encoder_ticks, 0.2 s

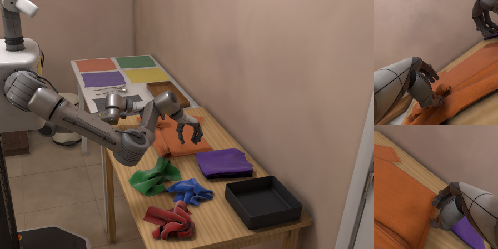R joints 54 29 -61 94 27 -78 67, 714 -50 843, 0 0 -100, 100 6 0, 34, tips 14 26 134, 25 76 135, 7 76 135, -11 76 131. L joints 4 13 -22 111 -24 -46 38, 637 211 824, 57 1 -82, -82 0 -57, 45, tips 14 -20 134, 25 -81 135, 7 -81 135, -12 -82 131. Torso joints 699. Base. Camera 180 -1642 1747, 28 85 -44, 95 -30 4
2662,2374,1357,3115,2350,1161,2812,34,14,26,134,25,76,135,7,76,135,-11,76,131,2092,2197,1803,3310,1779,1527,2476,45,14,-20,134,25,-81,135,7,-81,135,-12,-82,131,699,0,0,2048

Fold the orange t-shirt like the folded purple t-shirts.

2662,2374,1357,3114,2350,1162,2812,34,15,26,134,25,76,135,7,75,135,-11,76,131,2128,2228,1788,3332,1862,1430,2450,42,14,-21,134,25,-79,135,7,-80,135,-12,-80,131,699,0,0,2048
